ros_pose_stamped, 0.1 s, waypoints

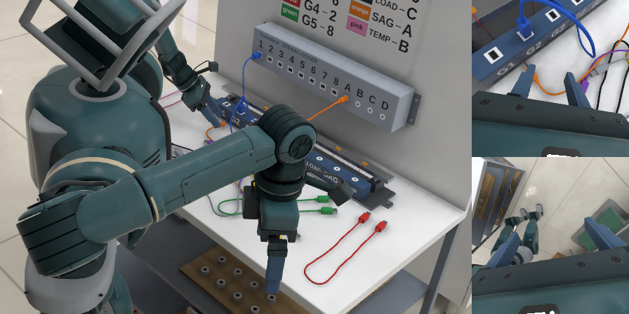R 312 -366 412, 0 0 -100, 0 -100 0, 110. L 290 603 50, 64 -10 -76, -15 -99 0, 50. Base. Camera 171 -1109 1090, 9 82 -56, 100 -5 8
right_pose: {position: {x: 0.3115, y: -0.3658, z: 0.4117}, orientation: {x: 1.000, y: 0.001, z: 0.000, w: 0.000}}
right_gripper: {position: 0.1100}
left_pose: {position: {x: 0.2904, y: 0.6030, z: 0.0495}, orientation: {x: 0.935, y: -0.073, z: 0.346, w: 0.025}}
left_gripper: {position: 0.0504}
base: {forward: 0.0000, left: 0.0000, turn_left: 0.000}

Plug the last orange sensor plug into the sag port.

right_pose: {position: {x: 0.3116, y: -0.3659, z: 0.4117}, orientation: {x: 1.000, y: 0.001, z: 0.000, w: 0.000}}
left_pose: {position: {x: 0.2902, y: 0.6106, z: 0.0518}, orientation: {x: 0.938, y: 0.028, z: 0.346, w: -0.013}}
base: {forward: -0.0002, left: 0.0000, turn_left: 0.000}
